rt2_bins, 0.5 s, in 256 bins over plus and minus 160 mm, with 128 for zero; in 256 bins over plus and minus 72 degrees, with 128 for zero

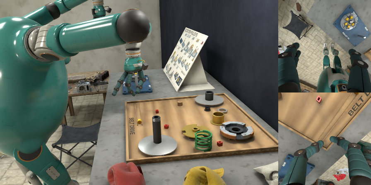R 328 -310 82, -2 -1 -100, -100 0 2, 56, tips 0 -11 146, 12 21 146, -12 103 128. L 488 148 284, 0 0 -100, 0 -100 0, 126, tips 0 75 145, 12 -74 147, -12 -74 147. Base. Camera -317 -1100 441, 60 72 -34, 75 -66 -7

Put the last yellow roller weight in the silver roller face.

0 68 56 121 129 126 157 141 128 128 128 128 128 128 128 128 128 128 128 128 128 128 128 0 128 128 128 128 128 128 128 128 128 128 128 128
